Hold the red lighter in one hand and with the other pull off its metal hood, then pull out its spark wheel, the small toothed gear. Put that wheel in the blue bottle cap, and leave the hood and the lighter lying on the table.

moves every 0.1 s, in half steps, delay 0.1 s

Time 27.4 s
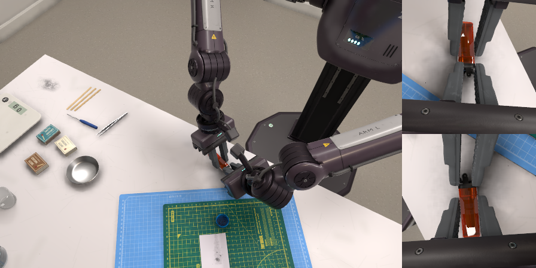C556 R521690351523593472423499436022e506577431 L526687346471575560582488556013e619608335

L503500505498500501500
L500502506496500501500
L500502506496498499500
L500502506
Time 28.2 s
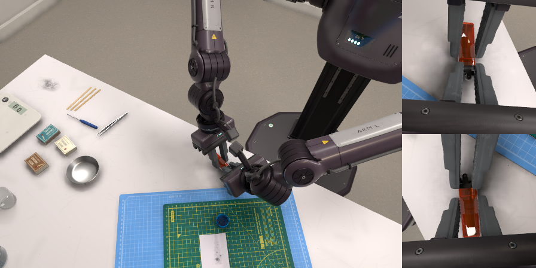C556 R521690351523593472423499436022e506577431 L526688347471576557582489557013e619607335

hold
L501500504
L500500506
hold
hold
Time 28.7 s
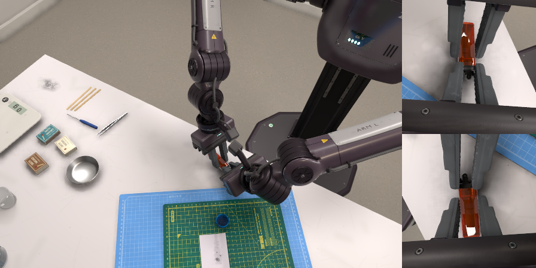C556 R521690352523593472423499436022e506577431 L525688347471577557582489557013e619607335

hold
hold
L498500506
hold
hold
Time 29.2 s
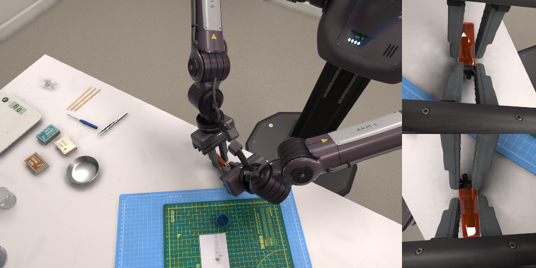C556 R521690352523593472423499436022e506577431 L525688347471577557582489557014e619607335

L500500506501500502500
hold
L498500506
hold
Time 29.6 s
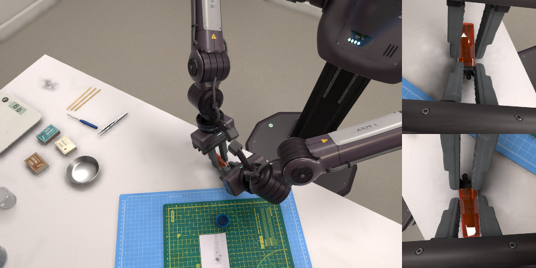C556 R521690352523593472423499436022e506577431 L525688347471577557582489557013e619607335

hold
L501502504
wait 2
L503500503
L504496499
L507494496
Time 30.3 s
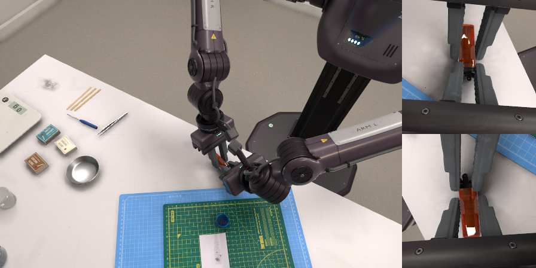C556 R521690352523593472423500436022e506577431 L525688348470576557582489557013e619607335

L508492494
hold
hold
L501500502
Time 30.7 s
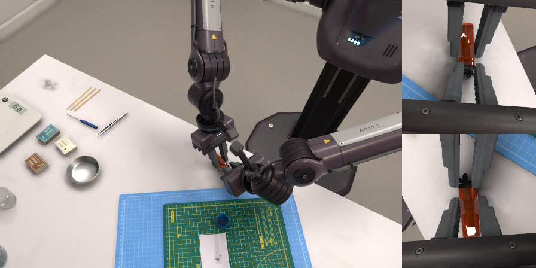C556 R521690352523593472423499436022e506577431 L526687347470576558582489556013e620606334

L501502504
L501502502
L501502502
hold
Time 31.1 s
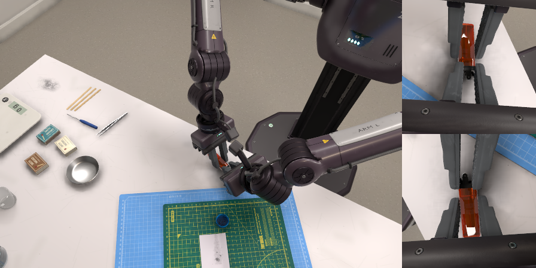C556 R521690351523593472423499436022e506577431 L525688347470576557582489557013e619607335

hold
L504498501
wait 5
L504498499
hold
hold
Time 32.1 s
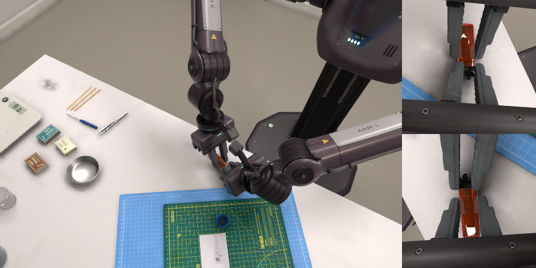C556 R521690351523593472423499436022e506577431 L525688347470576558582489556013e619607334

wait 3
L501500502
hold
L503500503
hold
hold
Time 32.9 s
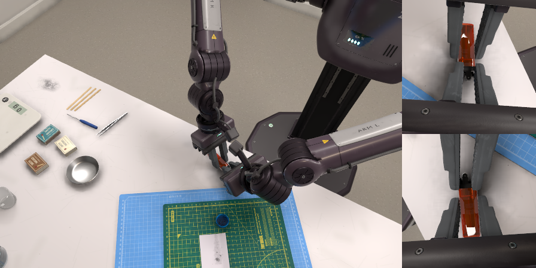C556 R521690351523593472423499436022e506577431 L525688347470576557582489556013e619607335

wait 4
L501502502
hold
L503502503
hold
hold
L501504502
L501504502500500500487
hold
hold
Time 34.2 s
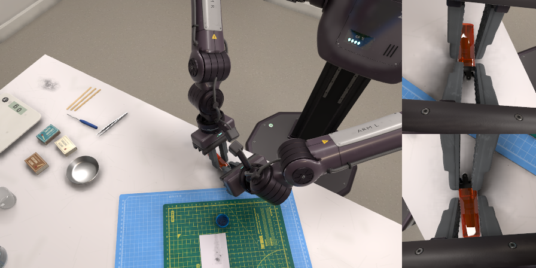C556 R521690351523593472423499436022e506577431 L525688347470576558582489556013e619607335

hold
hold
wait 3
L504506501498500499510
L503506503498500499507
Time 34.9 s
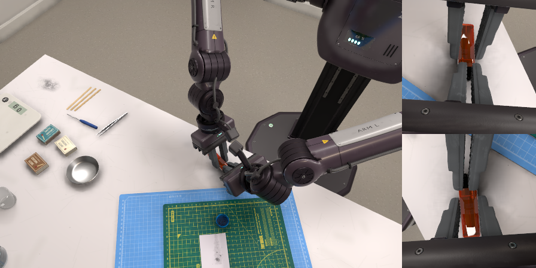C556 R521690351523593472423499436022e506577431 L525688347470576558582489557006e619607335

hold
hold
hold
hold
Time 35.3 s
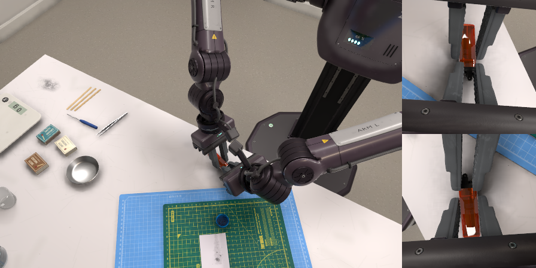C556 R521690352523593472423499436022e506577431 L525688347470576557582490557012e619607335

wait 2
L506504502
L506502502
L506502500
L506500500
hold
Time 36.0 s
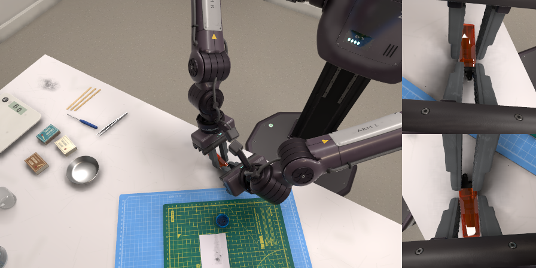C556 R521690352523593472423499436022e506577431 L525688347470576557582490557012e619607335

L506500500
hold
hold
hold
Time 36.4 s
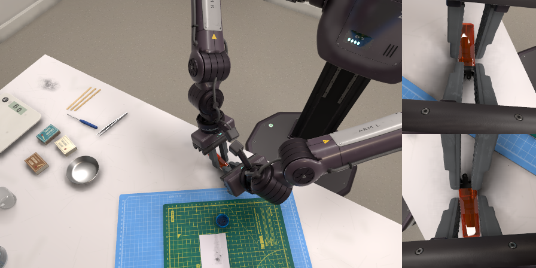C556 R521690352523593472423499436022e506577431 L526688347470576557582489557013e620607334

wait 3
L502500501
L502502501
hold
L503502503
hold
hold
L504500501
L504496499
L504492499
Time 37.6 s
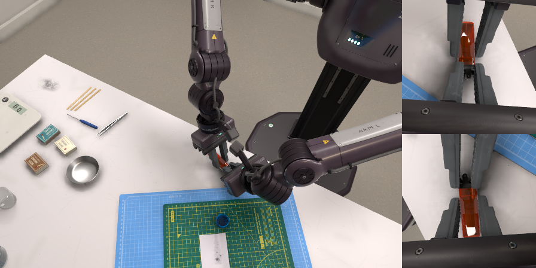C556 R521690352523593472423499436022e506577431 L526688347470577557582489557012e620607334

L504490499
hold
L502498501
L501502504
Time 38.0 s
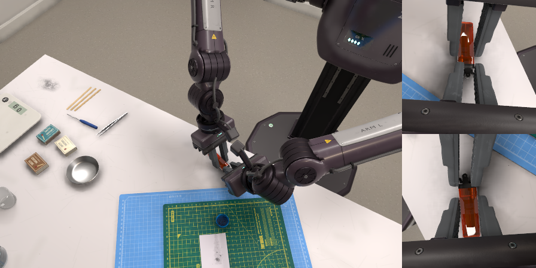C556 R521690352523593472423500436022e506577431 L526687347470577557582489557013e620606334

L501504504
L501502504
hold
hold
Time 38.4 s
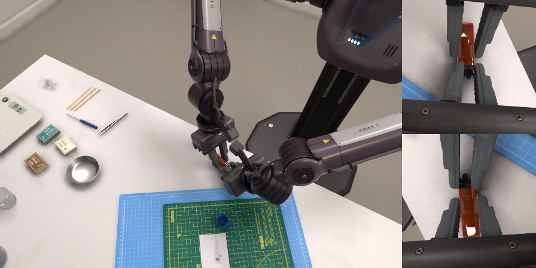C556 R521690351523593472423500436022e506577431 L526688347470577557582489557013e620607334

L504500501
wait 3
L502500501
hold
hold
L502502501
hold
hold
L501502502
hold
hold
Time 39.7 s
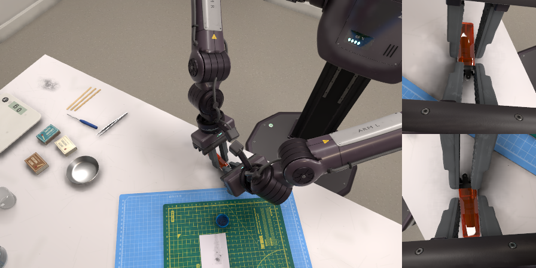C556 R521690351523593472423499436022e506577431 L526688347470576557582489557013e619607335

L502498501
L504496499
L504494499
L502494499
L502498501
L501502502
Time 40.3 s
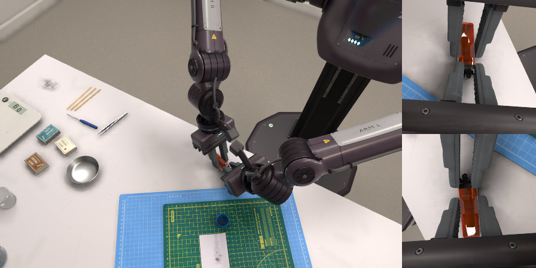C556 R521690351523593472423500436022e506577431 L526687347470577557582489557013e620606334

L501502504
L503502505
hold
hold
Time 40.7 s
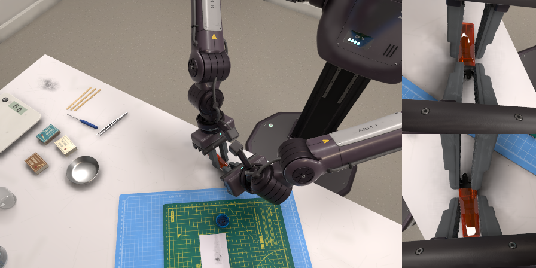C556 R521690351523593472423499436022e506577431 L526688347470577557582490557012e620607334

hold
hold
hold
hold
R502502501
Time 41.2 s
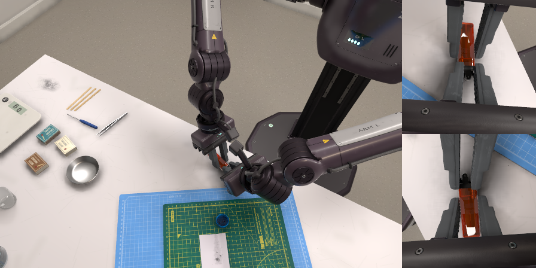C556 R521690351523593472423499436022e506577431 L526688347470577557582489557012e620607334

hold
hold
hold
hold
R502502499
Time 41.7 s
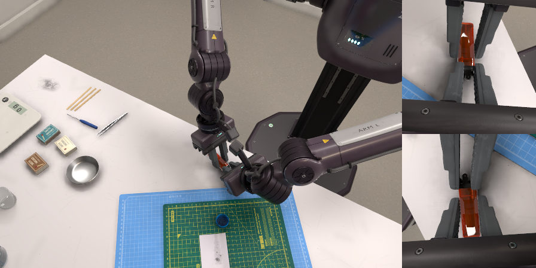C556 R521690352523593472423500436022e506577431 L526688347470577557582489557012e620607334

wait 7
R504502499
hold
hold
L501500502
L499502502502500501487
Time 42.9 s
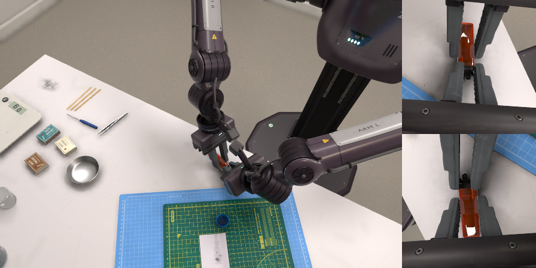C556 R521690351523593472423499436022e506577431 L526688347470577557582489557012e620607334

hold
hold
R504502499
hold
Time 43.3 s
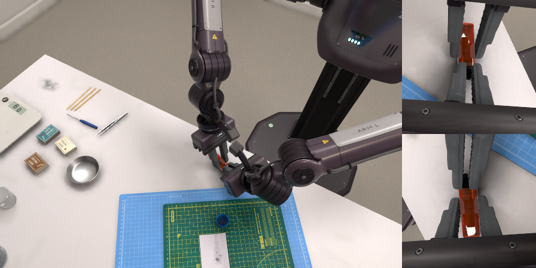C556 R521690351523593472423499436022e506577431 L526688347471576558582489556006e619607335

hold
hold
hold
L501502504500500500510
L501502504500500500505
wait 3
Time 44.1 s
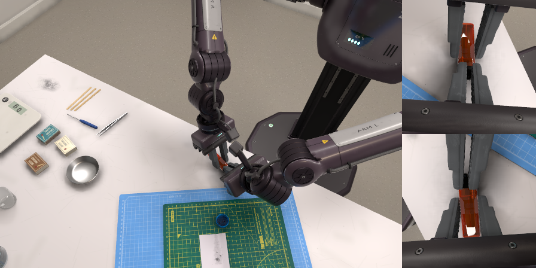C556 R521690351523593472423500436022e506577431 L526688347471576558582489556006e619607335

hold
L502502501498500501500
L504500499
L505496497499498502500
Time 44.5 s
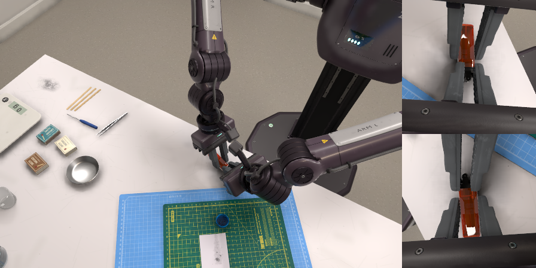C556 R521690351523593472423500436022e506577431 L525688347471576557582489556011e619607335

L506494495499498504500
L506496495
L504500501
L501504502
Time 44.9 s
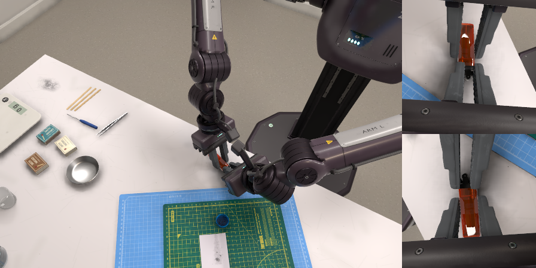C556 R521690351523593472423500436022e506577431 L526687347469576557582491557011e621606333

L501504504
hold
hold
L501500502500498500500
L501498502
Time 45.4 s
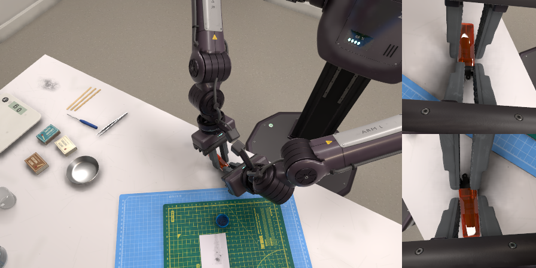C556 R521690351523593472423499436022e506577431 L526688347469576556582491557011e621607333

L502494501504492499500
L502494501510486501500e516504488
L502496501510484501500
L500498500508486500500
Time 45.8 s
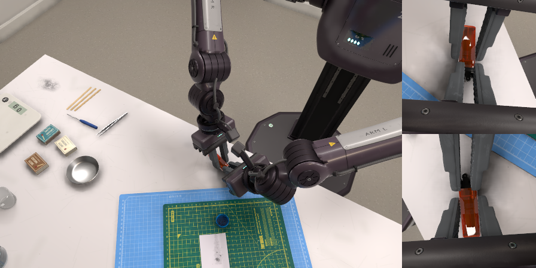C556 R521690351523593472423500436022e506577431 L526687347465574557578489562011e623607331

L499502502506492500500
L502504501
L502504501
hold
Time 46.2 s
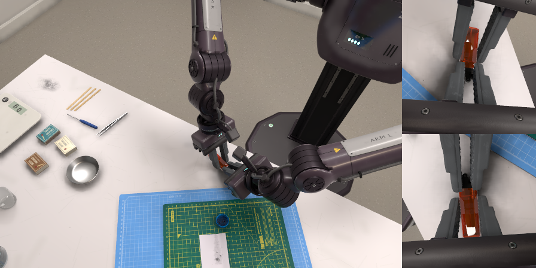C556 R521690351523593472423499436022e506577431 L525688347462572558574486566011e625608330

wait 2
L504504501
L504506501
L504508501500498500500
hold
L504508501500500500489
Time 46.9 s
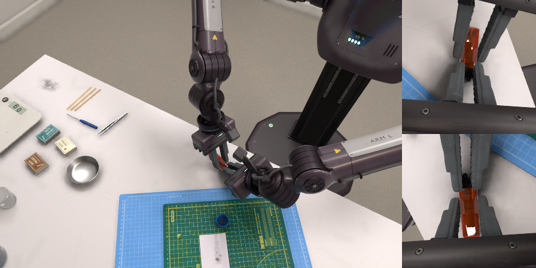C556 R521690351523593472423499436022e506577430 L525688347461571558573486566011e625609330

hold
hold
hold
hold
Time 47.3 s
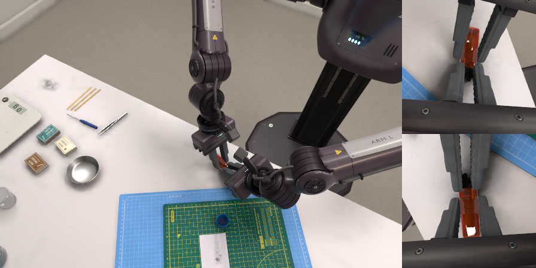C556 R521690351523593472423499436022e506577430 L525688347461571559574486566011e625609330

hold
hold
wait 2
L504510499497498497500
R501502502
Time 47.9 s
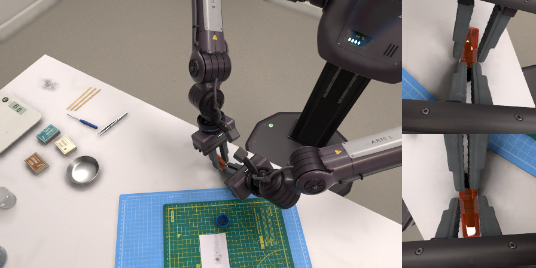C556 R521690351523593472423499436022e506577430 L525688347461571559574486566005e625609330

L507512498495500496500
R501504504 L507514496495500494500
L509516497495498494500
R498504506 L510516495493498494500
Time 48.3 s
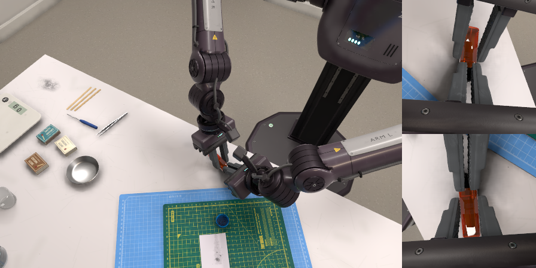C556 R521690351523593472423499436022e506577430 L525688347462572558574486566005e624608330

L512518493
L512518493495498494500
hold
L512518493496498493500
